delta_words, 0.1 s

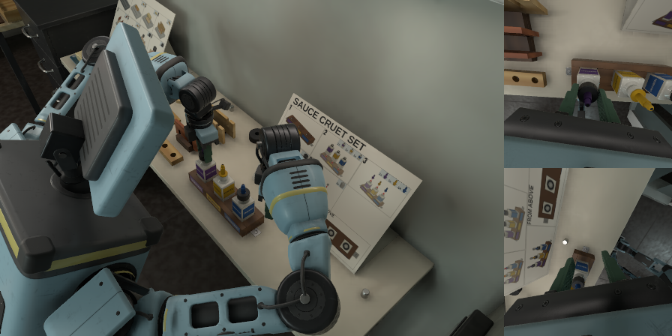R 59 724 549, -1 100 0, -32 0 -95, 50. L -128 768 766, 0 100 0, 50 0 -87, 35. Base. Camera 897, 1 73 68, 100 -1 0

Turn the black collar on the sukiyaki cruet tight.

R left 1 L left 1 cw 27 close 13 B500500500
